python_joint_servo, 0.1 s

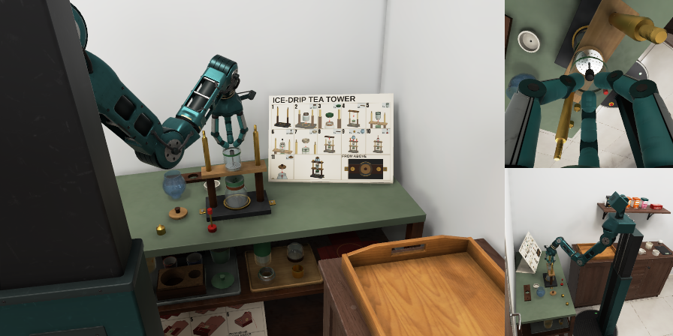R joints 41 27 96 25 -91 145, 471 -283 233, 0 -2 -100, -100 -2 0, 14, tips 0 -15 152, 14 8 152, -14 8 152. Torso joints 745. Base. Camera -653 -285 743, 88 -4 -47, -9 -99 -7
arm.servo_j([0.720, 0.472, 1.669, 0.439, -1.580, 2.524])
arm.gripper.move(0.014)
arm.move_thumb(0.000, -0.015, 0.152)
arm.move_index(0.014, 0.008, 0.152)
arm.move_middle(-0.014, 0.008, 0.152)
torso.move(0.745)
base.move(0.000, 0.000, 0.000)

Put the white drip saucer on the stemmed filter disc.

arm.servo_j([0.718, 0.479, 1.680, 0.438, -1.595, 2.533])
arm.gripper.move(0.017)
arm.move_thumb(0.000, -0.016, 0.152)
